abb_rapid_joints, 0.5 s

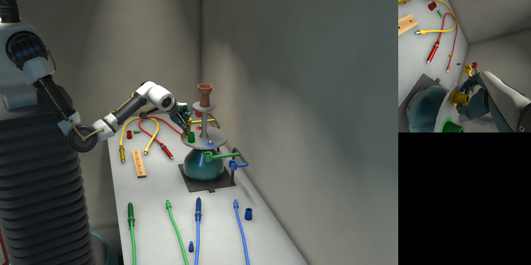R joints 15 24 106 41 -74 -64, 540 -311 218, 47 -26 -84, 47 88 -1, 28, tips 15 26 125, 24 68 125, 6 68 125, -10 40 66, -21 39 60. Torso joints 432. Base. Camera -152 -1603 922, 45 77 -44, 87 -50 1
MoveAbsJ [15.2,24.3,105.8,40.9,-73.8,-64.1], vmax, fine, tool0;
g_MoveTo 27.6;
Set_thumb [14.9,25.5,124.7];
Set_index [23.6,68.1,125.4];
Set_middle [6.3,68.2,125.1];
Set_ring [-9.8,40.3,66.1];
Set_little [-21.4,39.0,59.6];
Set_torso [431.7];
Set_base [0.0,0.0,0.0];

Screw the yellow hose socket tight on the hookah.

MoveAbsJ [24.4,32.6,91.2,72.0,-86.2,-97.3], vmax, fine, tool0;
Set_thumb [15.0,25.6,124.7];
Set_index [23.2,68.5,125.2];
Set_middle [6.8,68.2,125.3];
Set_ring [-9.8,40.4,66.2];
Set_little [-21.3,39.0,60.0];
Set_base [0.0,0.1,0.0];
